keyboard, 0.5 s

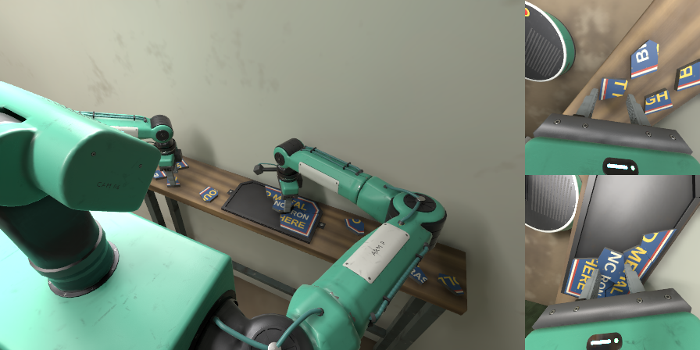R 80 733 663, 0 100 -1, -13 1 99, 45. L -326 744 803, 0 100 0, -8 0 100, 54. Base. Camera 780, 0 68 74, 100 0 0

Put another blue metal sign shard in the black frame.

R> f2 e1 x6 L> d1
